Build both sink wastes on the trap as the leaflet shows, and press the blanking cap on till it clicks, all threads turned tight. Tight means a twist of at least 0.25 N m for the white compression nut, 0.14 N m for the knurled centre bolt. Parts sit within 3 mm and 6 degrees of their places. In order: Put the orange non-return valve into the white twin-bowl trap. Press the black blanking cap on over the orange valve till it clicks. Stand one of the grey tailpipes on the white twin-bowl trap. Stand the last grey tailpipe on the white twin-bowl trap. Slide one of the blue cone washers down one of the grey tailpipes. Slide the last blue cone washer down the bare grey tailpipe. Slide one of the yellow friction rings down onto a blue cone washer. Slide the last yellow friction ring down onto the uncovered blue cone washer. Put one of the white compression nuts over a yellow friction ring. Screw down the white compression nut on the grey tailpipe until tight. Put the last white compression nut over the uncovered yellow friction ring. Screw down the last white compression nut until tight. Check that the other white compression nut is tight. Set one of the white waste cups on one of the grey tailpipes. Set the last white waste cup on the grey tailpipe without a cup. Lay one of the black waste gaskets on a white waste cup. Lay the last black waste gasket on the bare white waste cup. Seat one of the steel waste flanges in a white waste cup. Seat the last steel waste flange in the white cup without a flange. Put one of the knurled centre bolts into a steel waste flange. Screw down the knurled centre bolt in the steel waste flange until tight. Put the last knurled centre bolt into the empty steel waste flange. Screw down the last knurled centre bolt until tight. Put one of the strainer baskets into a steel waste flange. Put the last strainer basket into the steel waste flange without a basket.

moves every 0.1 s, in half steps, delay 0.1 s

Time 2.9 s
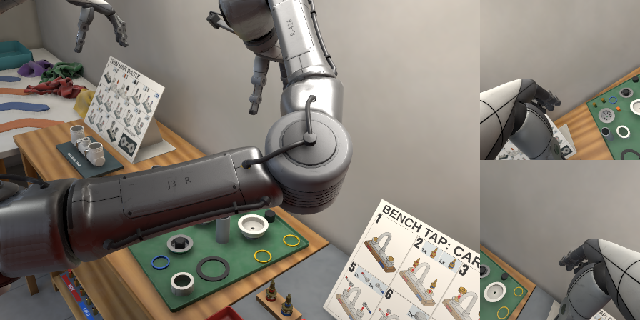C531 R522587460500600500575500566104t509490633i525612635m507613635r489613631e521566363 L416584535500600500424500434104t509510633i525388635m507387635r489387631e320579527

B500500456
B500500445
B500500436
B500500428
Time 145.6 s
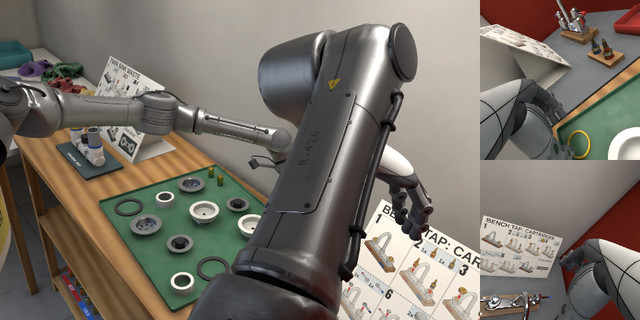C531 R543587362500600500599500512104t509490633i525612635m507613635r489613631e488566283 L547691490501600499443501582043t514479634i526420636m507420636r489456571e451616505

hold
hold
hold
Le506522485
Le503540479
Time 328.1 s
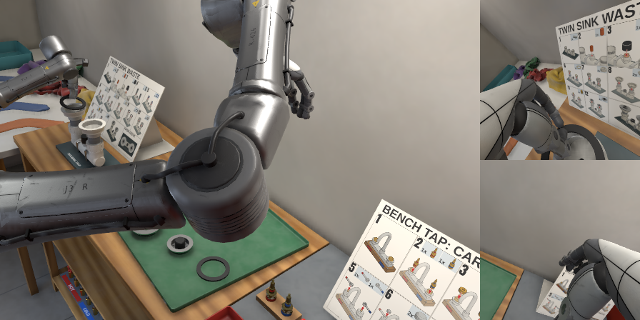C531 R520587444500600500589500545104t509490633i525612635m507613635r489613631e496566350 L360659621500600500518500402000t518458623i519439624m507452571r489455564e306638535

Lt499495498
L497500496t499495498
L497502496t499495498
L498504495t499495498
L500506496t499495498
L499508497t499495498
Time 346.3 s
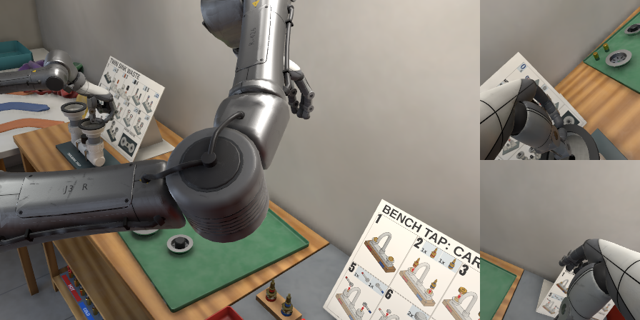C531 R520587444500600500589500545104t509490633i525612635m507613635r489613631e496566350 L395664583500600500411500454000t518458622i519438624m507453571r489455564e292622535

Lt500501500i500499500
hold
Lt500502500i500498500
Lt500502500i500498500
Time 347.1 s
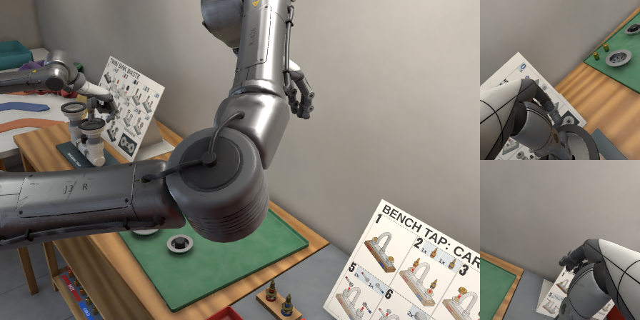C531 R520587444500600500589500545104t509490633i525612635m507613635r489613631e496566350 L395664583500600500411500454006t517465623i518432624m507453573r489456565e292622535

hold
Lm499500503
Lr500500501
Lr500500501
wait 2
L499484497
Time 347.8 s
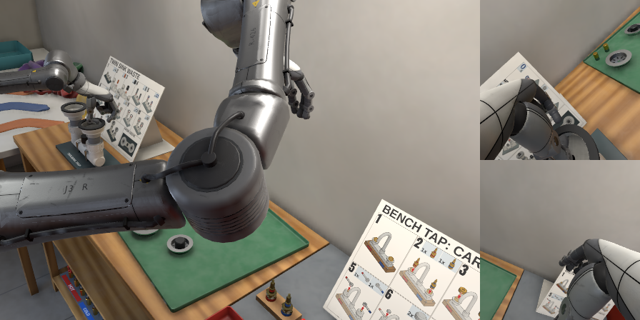C531 R520587444500600500589500545104t509490633i525612635m507613635r489613631e496566350 L395664583500600500411500454011t516469623i518430624m506453580r489457571e292622535

L501470494
L512458486
L529456472501498498500t500501500i499499500
L552464455501496498500t499505500i499496500
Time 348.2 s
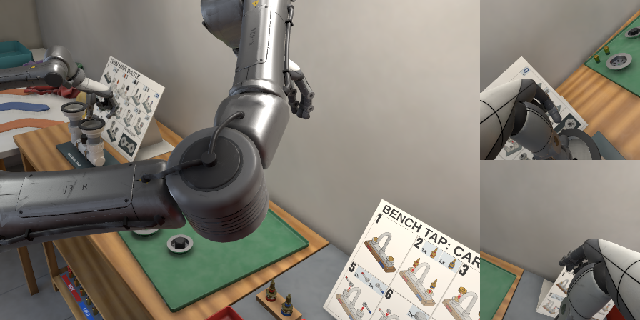C531 R520587444500600500589500545104t509490633i525612635m507613635r489613631e496566350 L396659582500600500411500454011t516469623i518430624m506453580r489457571e292620537

L569478437500494500500t499508500i499492500
L577490426500494500500t498510500i498490500
L579502418501494498500t498511502i499489502e566538520
L574516415499494497500t497511506i499489506
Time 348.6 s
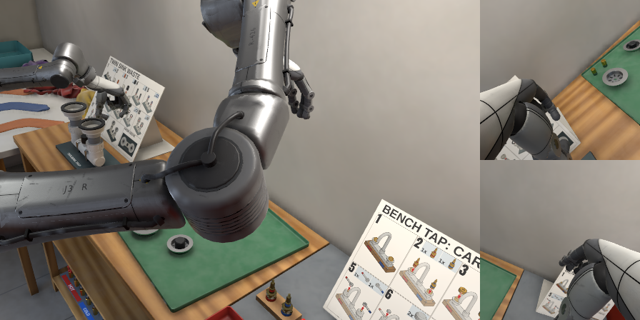C531 R520587444500600500589500545104t509490633i525612635m507613635r489613631e496566350 L409655571500600501413500450022t515476623i517422624m506453580r489457571e301621542

L569526412499494497500t497514509i500491508
L562534408501494498500t497511509i500493508
L557538408501496498500t498509505i500491505
L554540406498496499500t498510502i500489503
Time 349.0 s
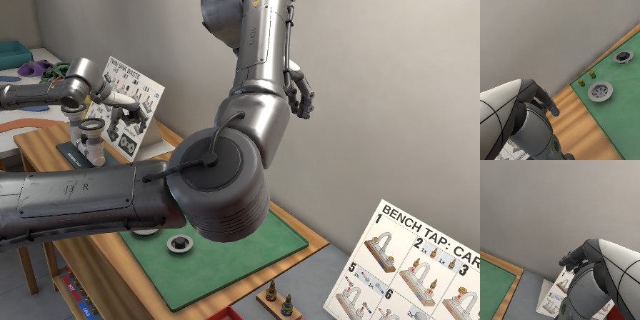C531 R520587444500600500589500545104t509490633i525612635m507613635r489613631e496566350 L424660553501600501416501446045t512492632i516409633m506453580r489457571e315632543

L550542404498496499500t498510500i500488501
L543542400500496500500i500491500
L539542400501496498500t499505500
L532542399
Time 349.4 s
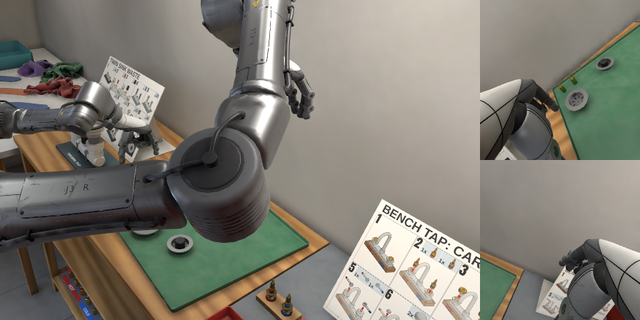C531 R520587444500600500589500545104t509490633i525612635m507613635r489613631e496566350 L435669534501600501418501443063t510503634i516394635m506453580r489457571e330646538

L526544398500498500500t500501500
L521544400500498500500
L517546402500498500500
L512540415
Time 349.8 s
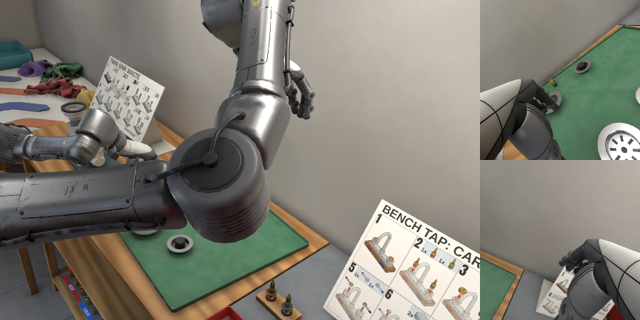C531 R520587444500600500589500545104t509490633i525612635m507613635r489613631e496566350 L441679513502600501419502442066t509505634i516393635m506453580r489457571e342659528

L508536431
L502532458e511518476
L500528479e501508489
L498516492498498499500e500502496
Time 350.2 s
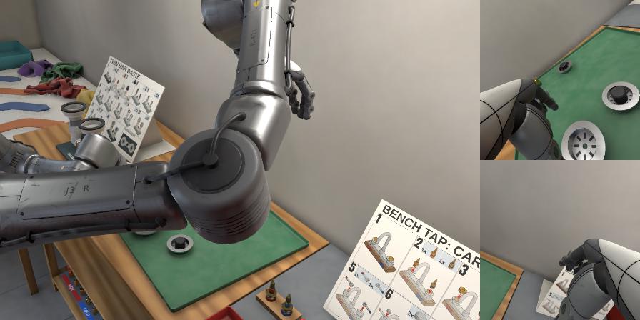C531 R520587443500600500589500545104t509490633i525612635m507613635r489613631e496566350 L443687498502600502419502441066t509505634i516393635m506453580r489457571e347667519

Le501502498
L498498499500500500500
hold
hold
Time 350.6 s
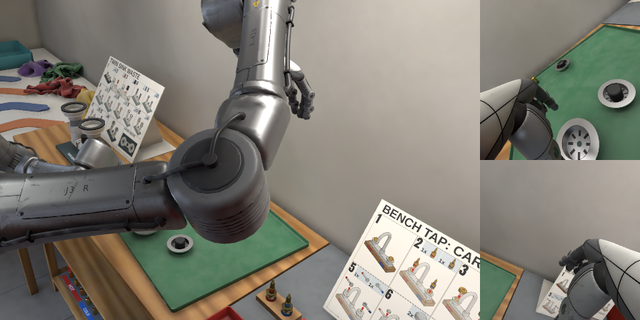C531 R520587444500600500589500545104t509490633i525612635m507613635r489613631e496566350 L443689497502600501420502441066t510505634i516393635m506453580r489457571e346668519

Lt500501500i502499500m500500505
Lt500502500i505497500m499498522
Lt499504500i507496500m499476545
Lt499504500i507496500m500442548
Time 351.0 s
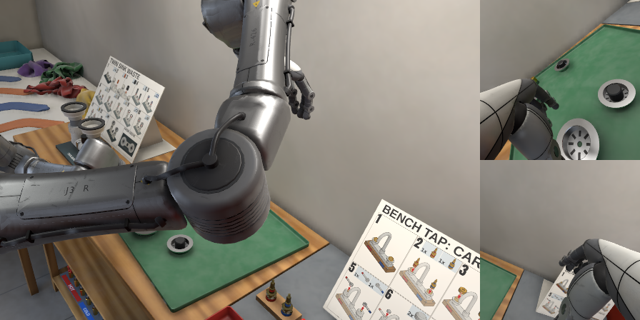C531 R520587444500600500589500545104t509490633i525612635m507613635r489613631e496566350 L443689497502600501419502441069t509507634i519391635m506453595r489457571e346667519

Li505498500m501440531
Lm501462510
Lm501483500
hold
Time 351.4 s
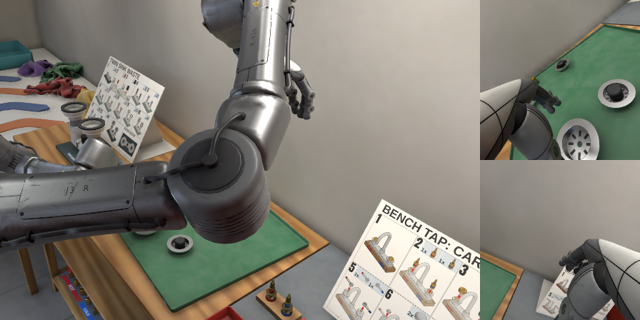C531 R520587444500600500589500545104t509490633i525612635m507613635r489613631e496566350 L443689497502600501419502441103t509510633i525388635m506393636r489457571e346667519

L498500499t501496501i500502501m500501500
L497510501t501495501i500505501m500504500
L497522501t500493502i500502501m500502500r500500499
L497532501t500499500i500498499r500500501
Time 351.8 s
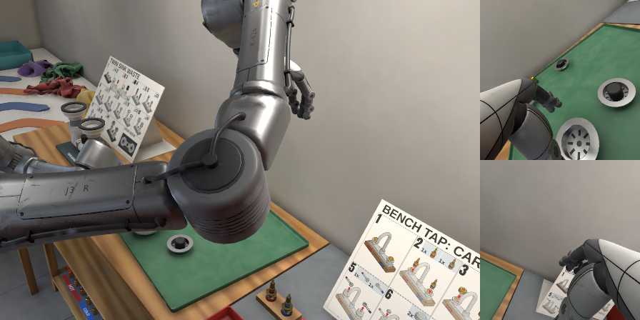C531 R520587444500600500589500545104t509490633i525612635m507613635r489613631e496566350 L443690498502600501419502441097t509506634i525393637m507392636r489457571e346668519

L497540501i500498499m500501500
L498538499t500501499i500499499r500500501
L498534499
L498526499i501496498
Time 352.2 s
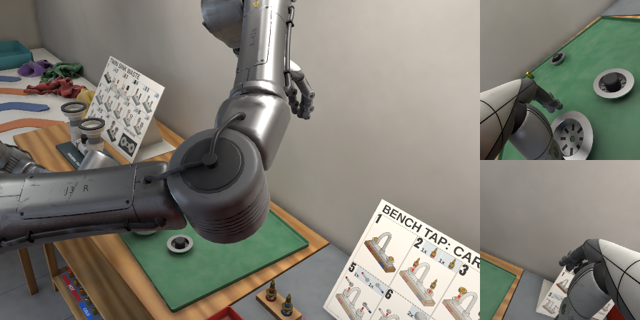C531 R520587444500600500589500545104t509490633i525612635m507613635r489613631e496566350 L443698498501600501419502441094t510505634i525397637m507392636r489457572e343669517

L498516499i501496498
L498506499t500499500i501492498
Lt500495501i500494498m500502500r500500498
Lt500501500i500493498m500500499r500500499
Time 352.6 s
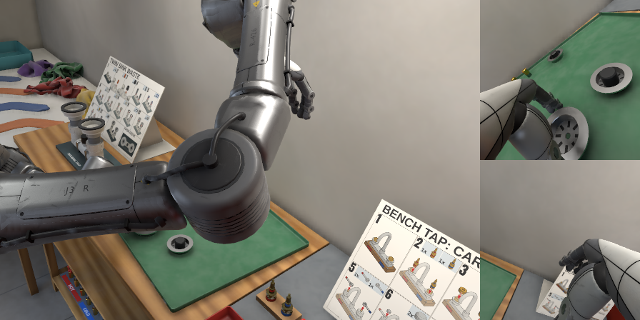C531 R520587444500600500589500545104t509490633i525612635m507613635r489613631e496566350 L443702498502600501419502441095t510504634i526393637m507393636r489457572e341670516

Lt500499500i500501499m500501500
Lt500498500i500504500m500504500r500500501
Lt501496500m500505500
Lt501496500i500504500m500505500
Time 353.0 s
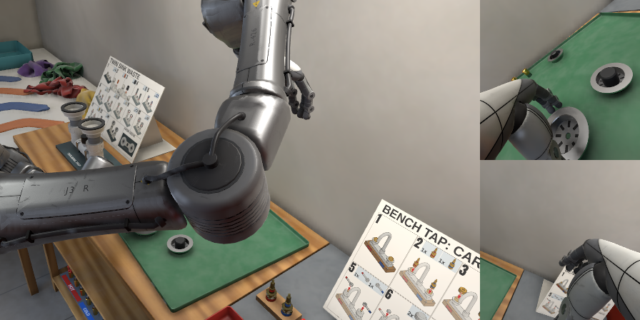C531 R520587444500600500589500545104t509490633i525612635m507613635r489613631e496566350 L443702498502600501419502441091t510502634i525394636m507396635r489457571e341670516

Lt501496500i500504500m500505500
Lt500499500i500504500m500505500
Lt500501500i500504500m501500500
Li500504500m500499500
Li500504500
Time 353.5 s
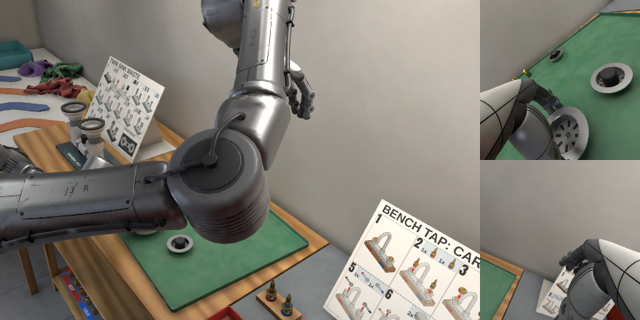C531 R520587444500600500589500545104t509490633i525612635m507613635r489613631e496566350 L443702498502600501419502441085t510501634i525399636m507400635r489457571e341670516

Lt500495501i500499500m500502500r500500499
Lt500490501i500501500m500505500r500500497
Lt500490501
Lt500492501i500504501r500500497
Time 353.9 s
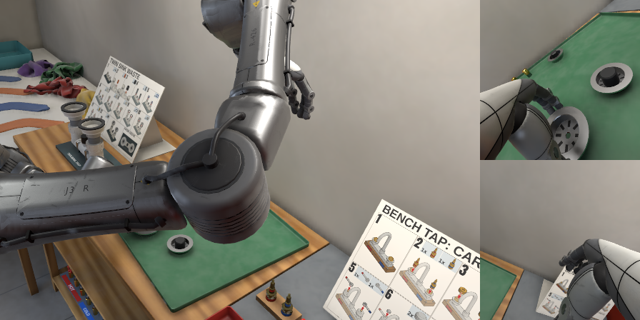C531 R520587444500600500589500545104t509490633i525612635m507613635r489613631e496566350 L443702498502600501419502441084t510499634i526399635m507399635r489457570e341670516

Lt500493501m500505500r500500497
Lt500493501r500500497
Lt500493500r500500497
Lt500493500m500504500r500499497
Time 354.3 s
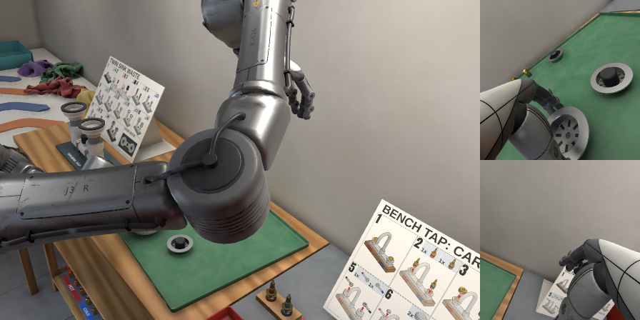C531 R520587444500600500589500545104t509490633i525612635m507613635r489613631e496566350 L443702498502600501419502441083t510499634i526400636m507400635r489457566e341670516

hold
Lt500493501i499503500r500499497
L498500499t500493501r500499498
L497500501t500492501
Lt500492500r500498499
Lt500492500i500503500
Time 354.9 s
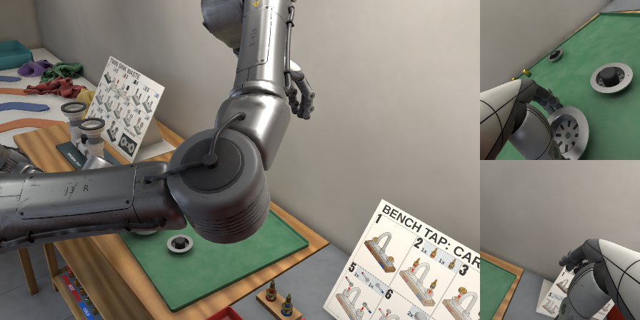C531 R520587444500600500589500545104t509490633i525612635m507613635r489613631e496566350 L443702498502600501419502441083t510499634i525400636m507400635r489455562e341669516

Lt500493500
Lt500493501
L498492499t500493501
L498480499t500492501
L499466506t500492501e513490514
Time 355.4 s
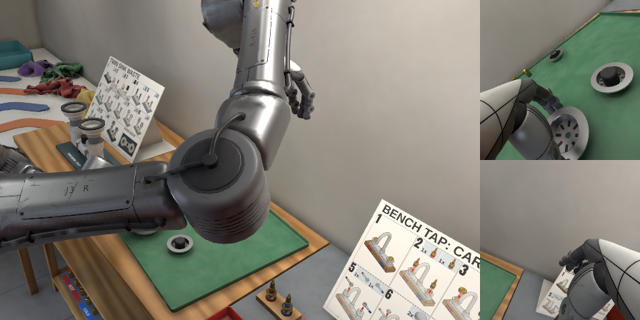C531 R520587444500600500589500545104t509490633i525612635m507613635r489613631e496566350 L443701498502600501419502441083t510499634i526400636m507400635r489453561e341669516

L499452518500496500500t500492501e518484521
L499442536499492502500t500493501
L498438558496490503500t500493501
L494438577496488503500t500493500
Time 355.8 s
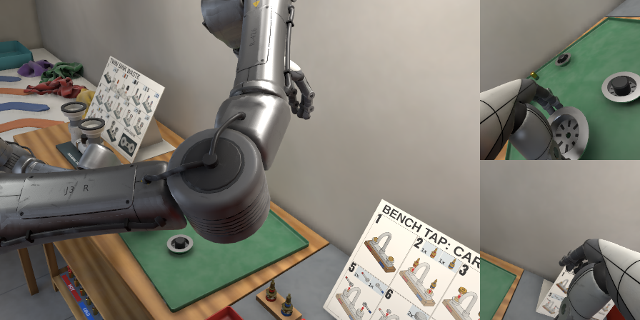C531 R520587444500600500589500545104t509490633i525612635m507613635r489613631e496566350 L443693502501600501421502439083t510499634i526400636m507400635r489453561e343667520

L490442588498486504500t500492500
L486446593498484504500t500493500e497460544
L482448595498484504500t500493501
L478448595499484502500t500493501
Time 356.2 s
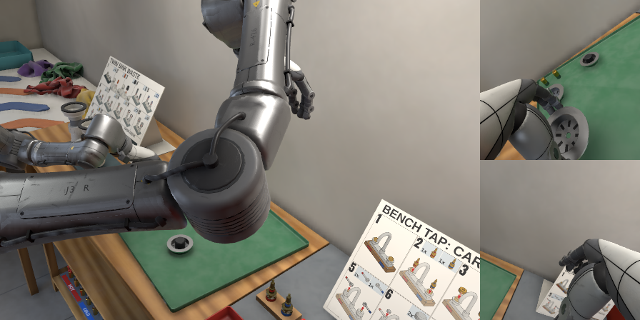C531 R520587444500600500589500545104t509490633i525612635m507613635r489613631e496566350 L441681520499600498427498431083t510499634i526400635m507400635r489453561e343660528

L473448595499484502500t500493501
L468450592498484504500t500492501
L463448589498484504500t500493501
L459450587499484502500t500493501
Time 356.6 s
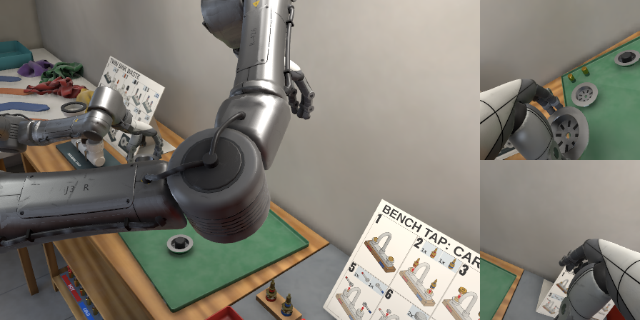C531 R520587444500600500589500545104t509490633i525612635m507613635r489613631e496566350 L436671540498600496436495423083t510499634i526400635m507400635r489453561e339652535

L455450587499484502500t500493500e473456529
L450450587498484504500t500493500
L446452582498484504500t500493500
L442456580499484502500t500493501
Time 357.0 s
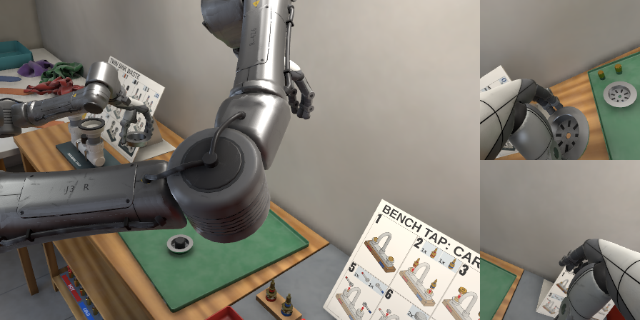C531 R520587444500600500589500545104t509490633i525612635m507613635r489613631e496566350 L427661559496600493445492417083t510499634i526400635m507400635r489453561e332643541

L438460580499486502500t500493501
L432470579498486504500t500493501
L428480577498484504500t500493501
L423488574499484502500t500493501
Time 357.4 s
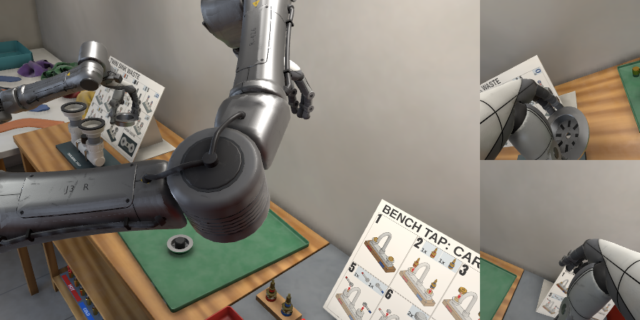C531 R520587444500600500589500545104t509490633i525612635m507613635r489613631e496566350 L414653576496599491455490412083t510499634i526400635m507400635r489453561e324636543

L419492572499484502500t500493500
L416494566497486501500t499493500
L413494564498484504500t499493500
L410496560498484504500t499493501
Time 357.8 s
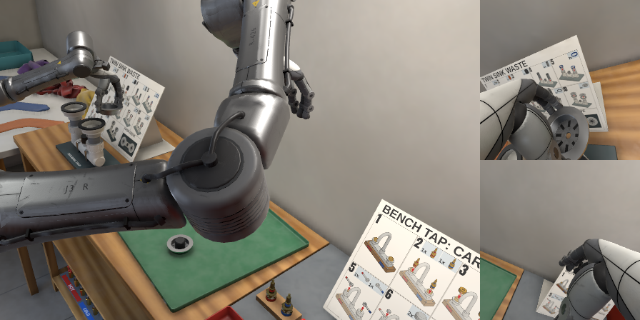C531 R520587444500600500589500545104t509490633i525612635m507613635r489613631e496566350 L397652592496599488465487407083t510499634i526400635m507400635r489453561e314632542

L409496557499486502500t499493501
L408496552499486502500t499493501
L406498547499486502500t499493500
L414500540499488502500t499493500
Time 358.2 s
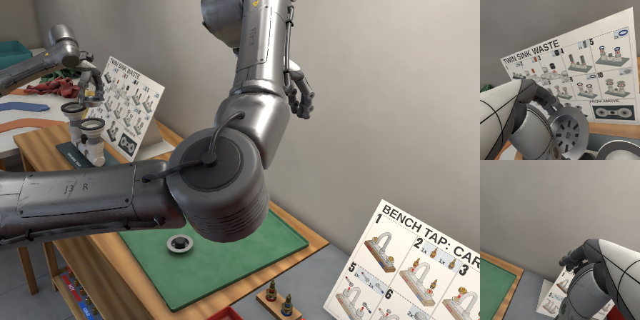C531 R520587444500600500589500545104t509490633i525612635m507613635r489613631e496566350 L378651604497599485475484404083t510499634i526400635m507400635r489453561e305630540

L425500532499490502500t499493500
L447504521499492502500t499493501
L470514509t499493501
L487516502499498502500t499493501
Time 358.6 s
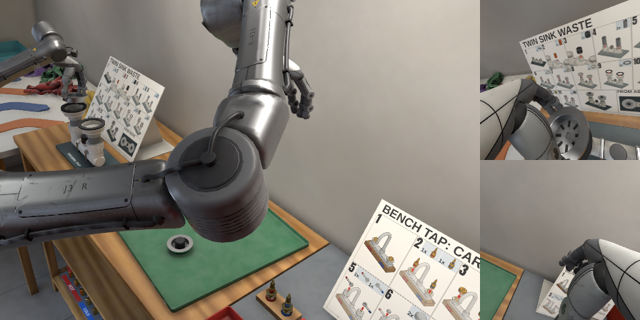C531 R520586444500600500589500545104t509490633i525612635m507613635r489613631e496566350 L363652612498599483482483403083t510499634i526400635m507400635r489453561e300629537

Lt499493500
Lt499493500
L497496496502500501500t499493500
L497496496t499493501
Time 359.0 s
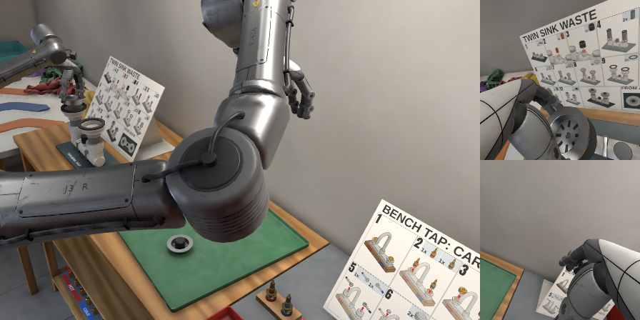C531 R520587444500600500589500545104t509490633i525612635m507613635r489613631e496566350 L361655613497598482483482403083t510499634i526400635m507400635r489453561e299630537

Lt499493501
Lt499493501
Lt499493500
L500496496t499493500e501496503
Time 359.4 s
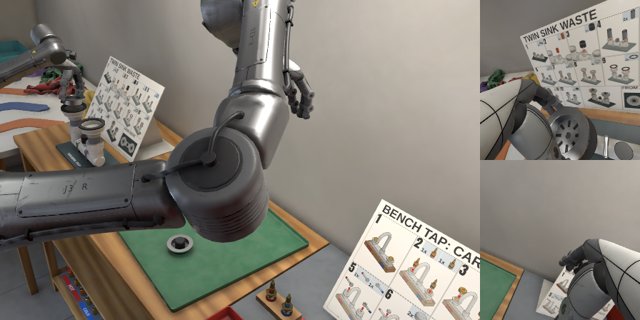C531 R520587444500600500589500545104t509490633i525612635m507613635r489613631e496566350 L361655613497598483483482403083t510499634i526400635m507400635r489453561e299630537

Lt499493500e501496503
L500496496t499493501
Lt499493501
Lt499493501
Lt499493500
L498498495t499493500
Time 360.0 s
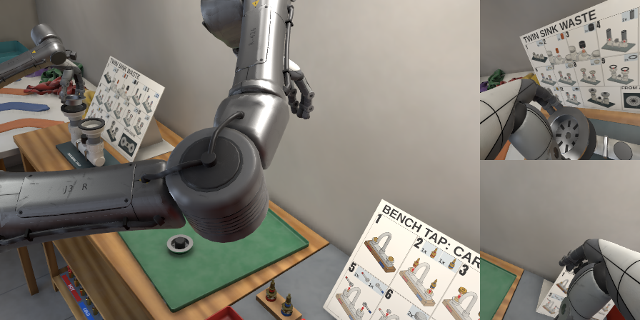C531 R520587444500600500589500545104t509490633i525612635m507613635r489613631e496566350 L361655612497598483483483403083t510499634i526400635m507400635r489453561e299629537

L498500495501500498500t499493500
L498502495t499493501
L500504496t499493501
L499506497t499493501
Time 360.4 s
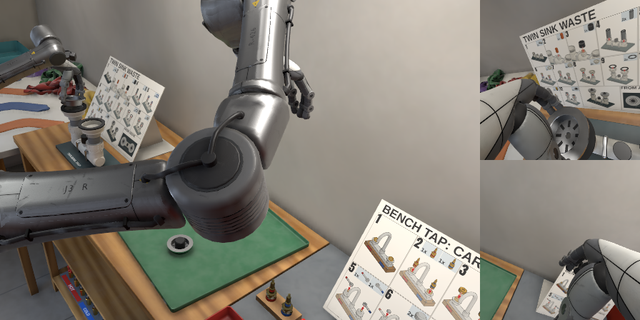C531 R520587444500600500589500545104t509490633i525612635m507613635r489613631e496566350 L361655612497599483483483403084t510500634i526400635m507400635r489453561e299630536

L499508497t499493500
L500504500t499493500
L501500503t499493500
L500496504t499493501
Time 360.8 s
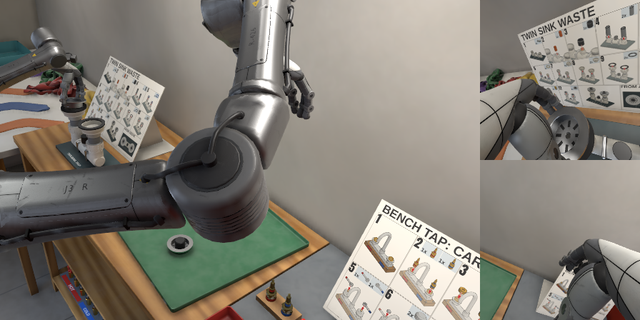C531 R520587444500600500589500545104t509490633i525612635m507613635r489613631e496566350 L362657612497599483483483403083t510499634i526400635m507400635r489453561e299631536

L498498504t499493501
L498500499510500499500t499493501
L498502492521500495500t499493500
L496504486525500496500t499493500
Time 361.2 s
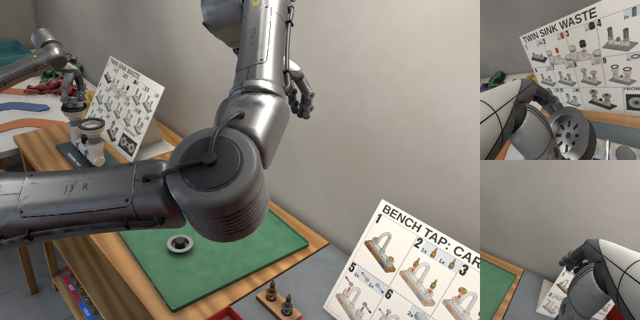C531 R520587444500600500589500545104t509490633i525612635m507613635r489613631e496566350 L362658614498599487483487402083t510499634i526400635m507400635r489453561e299631536

L494504485528500495500t499493500
L496502486530500496500t499493501
L496500486530500496500t499493501
L498498487518500496500t499493501
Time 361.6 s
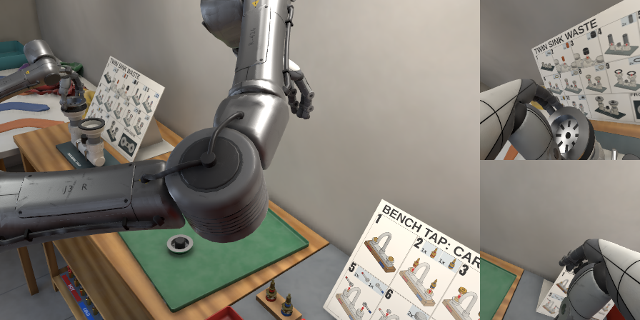C531 R520586444500600500589500545104t509490633i525612635m507613635r489613631e496566350 L361658612501600508483508402084t510500634i526400635m507400635r489453561e294638528

L497500489t499493500
L498498492t499493500
L497498494t499493500
L499498497493500501500t499493501
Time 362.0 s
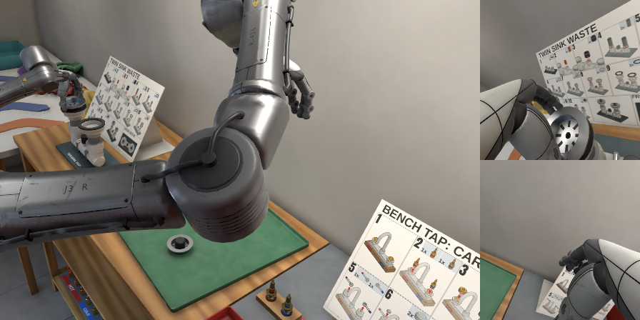C531 R520587444500600500589500545104t509490633i525612635m507613635r489613631e496566350 L361659611503599513483514402083t510499634i526400635m507400635r489453561e292641524

L499500502486500501500t499493501
L500500504485500503500t499493501
L500502504486500504500t499493500
L502504501492500502500t499493500
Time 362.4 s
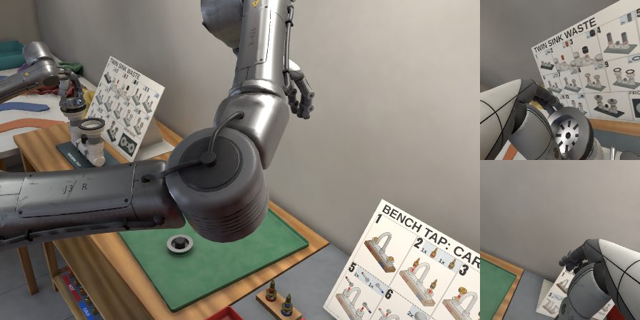C531 R520587444500600500589500545104t509490633i525612635m507613635r489613631e496566350 L361660612501600504483504402084t510500634i526400635m507400635r489453561e293639527

L501504498t499493500e503494506
L499506497t499493501
L496506498t499493501i500504501
L499506497t499493501
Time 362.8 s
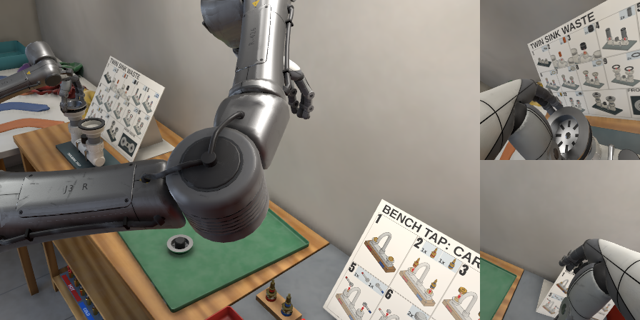C531 R520587444500600500589500545104t509490633i525612635m507613635r489613631e496566350 L361661612500600502483502401084t510500634i526400636m507400635r489453561e294638528

L499504497t499493500
Lt499493500i500503500
Lt499493500
Lt499493501
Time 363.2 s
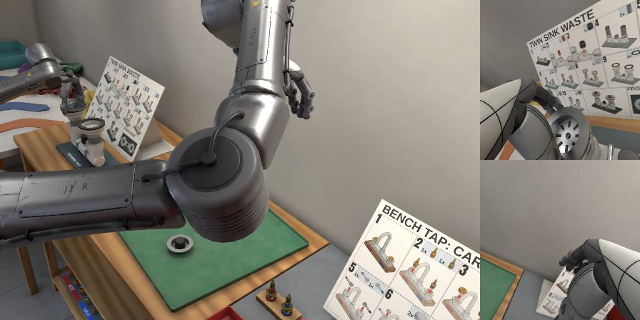C531 R520587444500600500589500545104t509490633i525612635m507613635r489613631e496566350 L361663612501600502483502401083t510500634i526400636m507400635r489453561e294638528

Lt499492501
Lt499494500i500502500m500503500
Lt500498500i500501500m500501500
Lt500501500i500499500m500499500
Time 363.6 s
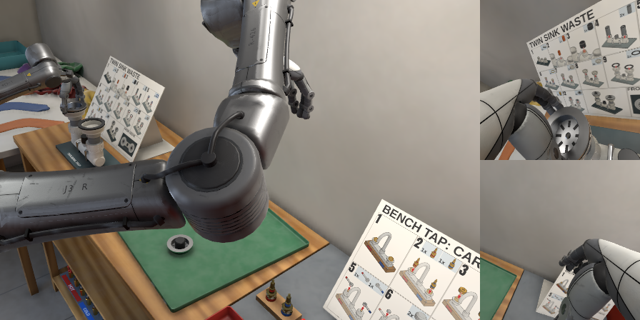C531 R520587444500600500589500545104t509490633i525612635m507613635r489613631e496566350 L361662612501600502483502401084t510500634i526400636m507400635r489453561e294638528

hold
Lt500501500i500499500m500499500
Lt500501500i500499500m500499500
Lt500503500i500497500m500497500
L499498497t499504500i500495500m500494500r500501503
Lr500502506
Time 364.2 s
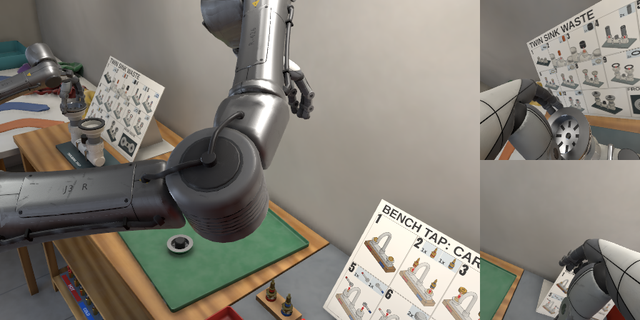C531 R520587444500600500589500545104t509490633i525612635m507613635r489613631e496566350 L361662612501600502483502401089t510503634i526398636m507398635r489453561e294638528

Lt500501500i500497500r500503507
Lr500502506
Lr500501504
Lr500500503
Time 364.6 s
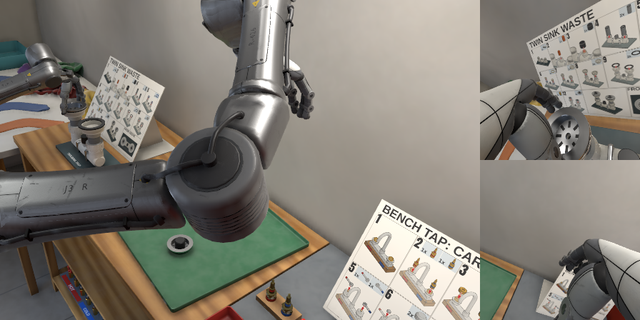C531 R520587444500600500589500545104t509490633i525612635m507613635r489613631e496566350 L361662612501600502483502401096t509505634i526393636m507393635r489456568e294638528

hold
hold
L499484497
L502472496
L515460490500502500500
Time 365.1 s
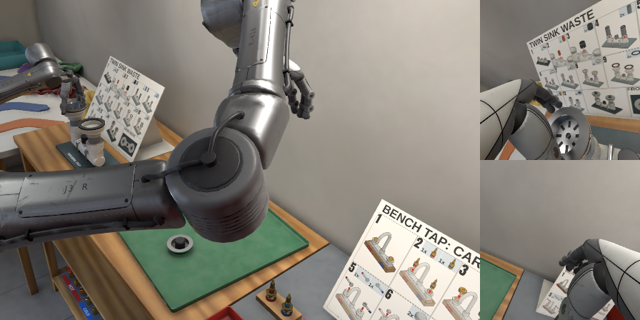C531 R520587444500600500589500545104t509490633i525612635m507613635r489613631e496566350 L361662612501600502483502401096t509505634i526393636m507393635r489456571e294638528

L533456482500504500500
L558458470500508500500
L578464461500512500500
L589470453500514500500
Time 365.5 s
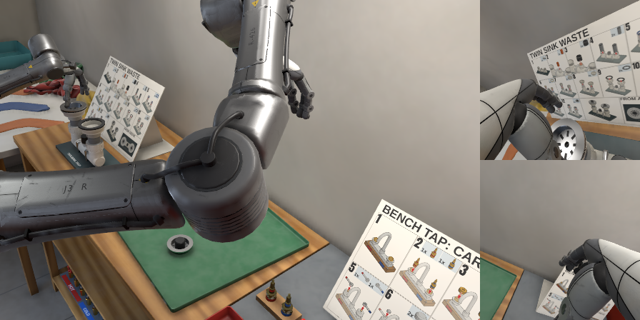C531 R520586444500600500589500545104t509490633i525612635m507613635r489613631e496566350 L368654609501600502480502402096t509505634i526393636m507393635r489456571e297635532

L596476450500514500500
L596478445498516499500e551490532
L594478444498516499500e553490532
L593478443498516499500e559492530
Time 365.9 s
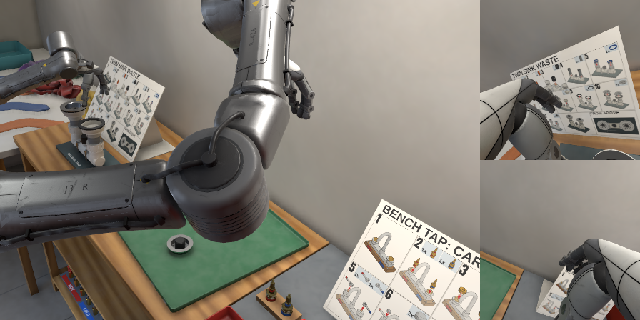C531 R520587444500600500589500545104t509490633i525612635m507613635r489613631e496566350 L388649599500600502470502405096t509505634i526393636m507393635r489456571e306634538

L595478443498516499500
L595478443500516500500
L595478443501516498500
L594480444499516497500
